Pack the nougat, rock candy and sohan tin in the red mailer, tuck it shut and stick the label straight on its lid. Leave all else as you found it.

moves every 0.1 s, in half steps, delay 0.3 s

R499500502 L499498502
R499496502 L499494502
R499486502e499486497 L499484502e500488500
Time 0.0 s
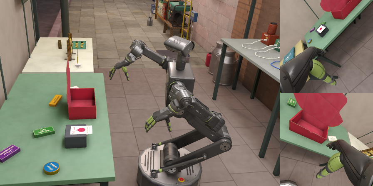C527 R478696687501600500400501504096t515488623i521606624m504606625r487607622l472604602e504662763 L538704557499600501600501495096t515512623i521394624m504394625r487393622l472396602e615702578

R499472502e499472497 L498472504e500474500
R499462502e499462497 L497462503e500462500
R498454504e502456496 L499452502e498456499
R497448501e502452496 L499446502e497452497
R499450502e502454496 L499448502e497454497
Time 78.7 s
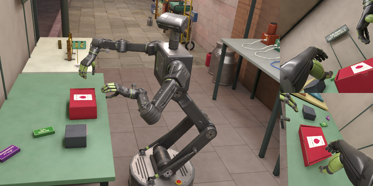C527 R427693687501600500445500416064t515507625i521587625m504586626r487587621l473589609e475666771 L459697636410541488538590522049t514485624i521421626m504420625r487420622l473418610e528692572

hold
hold
hold
hold
hold
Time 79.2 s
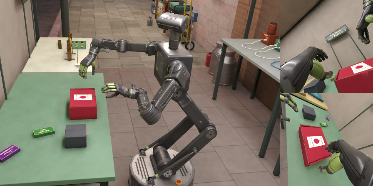C527 R427693687501600500445500417064t515507625i521587625m504586626r487587621l473589609e475666771 L459697636410541488538590522049t514485624i521421626m504420625r487420622l473418610e527692572

done
